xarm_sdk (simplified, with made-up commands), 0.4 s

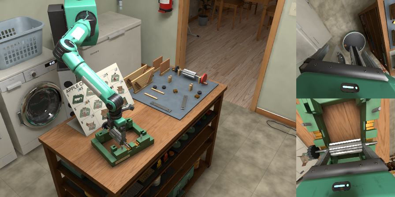R 158 -866 100, 1 0 -100, 45 -89 0, 102. L 352 278 429, -1 0 -100, 0 -100 0, 110. Base. Camera 69 -2018 1138, 18 80 -58, 98 -22 0
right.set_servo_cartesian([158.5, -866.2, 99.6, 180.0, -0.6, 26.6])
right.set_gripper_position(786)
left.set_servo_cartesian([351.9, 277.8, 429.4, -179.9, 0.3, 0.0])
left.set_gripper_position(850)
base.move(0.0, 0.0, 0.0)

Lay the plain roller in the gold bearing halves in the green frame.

right.set_servo_cartesian([158.5, -865.4, 92.1, 180.1, -0.6, 26.6])
right.set_gripper_position(703)
left.set_servo_cartesian([352.0, 278.1, 429.3, -179.9, 0.3, 0.0])
